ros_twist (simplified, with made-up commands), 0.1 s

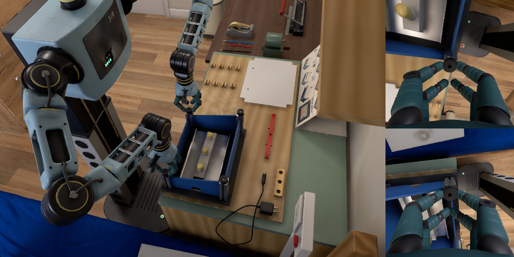R 294 -169 922, -1 -1 -100, -100 10 0, 18, tips 18 -17 130, 19 17 131, -19 7 127, -19 -6 127. L 290 110 922, 0 0 -100, -98 -19 0, 19, tips 19 17 131, 19 -18 131, -19 -10 128, -19 10 128. Base. Camera 588 -615 1793, -23 56 -79, 96 27 -9

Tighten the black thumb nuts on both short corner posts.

right_twist: {linear: {x: 0.032, y: -0.026, z: 0.000}, angular: {x: 0.02, y: 0.02, z: -2.11}}
right_gripper: {position: 0.003}
right_thumb: {thumb_x: -0.001, thumb_y: -0.020, thumb_z: 0.010}
right_index: {index_x: 0.000, index_y: 0.029, index_z: 0.015}
right_middle: {middle_x: 0.000, middle_y: 0.027, middle_z: 0.016}
right_ring: {ring_x: 0.000, ring_y: -0.033, ring_z: 0.015}
left_twist: {linear: {x: 0.036, y: -0.008, z: 0.000}, angular: {x: -0.01, y: 0.01, z: -2.07}}
left_gripper: {position: 0.004}
left_thumb: {thumb_x: 0.000, thumb_y: 0.000, thumb_z: 0.000}
left_index: {index_x: 0.000, index_y: -0.010, index_z: 0.005}
left_middle: {middle_x: 0.000, middle_y: 0.000, middle_z: 0.000}
left_ring: {ring_x: 0.000, ring_y: 0.000, ring_z: 0.000}
cmd_vel: {linear: {x: 0.000, y: 0.000}, angular: {z: 0.00}}
